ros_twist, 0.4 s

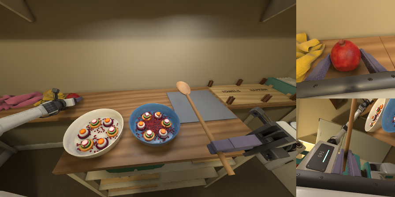R 320 -116 1079, -38 92 0, 15 6 -99, 11. L 583 724 870, 78 44 -45, 49 -87 -1, 90. Base. Head 15 38. Camera 154 22 1339, 76 20 -61, 26 -97 0

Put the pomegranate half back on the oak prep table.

right_twist: {linear: {x: 0.000, y: 0.000, z: 0.000}, angular: {x: 0.00, y: 0.00, z: 0.00}}
right_gripper: {position: 0.000}
left_twist: {linear: {x: 0.000, y: 0.000, z: -0.001}, angular: {x: 0.00, y: 0.00, z: 0.00}}
left_gripper: {position: 0.108}
cmd_vel: {linear: {x: 0.000, y: 0.000}, angular: {z: 0.000}}
head: {pan: 0.00, tilt: 0.00}
